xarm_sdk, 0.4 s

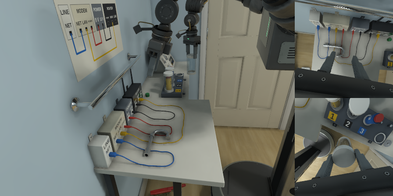R 470 -228 226, -1 0 -100, 75 -66 -1, 57. L 516 300 313, 32 3 -95, 9 -100 0, 46. Camera 258 899 528, 39 -80 -45, -92 -39 -10
right.set_servo_cartesian([470.4, -228.0, 225.9, -179.5, 0.1, 48.7])
right.set_gripper_position(442)
left.set_servo_cartesian([516.2, 300.3, 312.9, 179.9, -19.0, 5.4])
left.set_gripper_position(354)

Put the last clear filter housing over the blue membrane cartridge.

right.set_servo_cartesian([545.3, -250.4, 258.4, -180.1, 0.4, 82.9])
right.set_gripper_position(405)
left.set_servo_cartesian([516.0, 301.2, 312.6, 179.8, -19.0, 5.3])
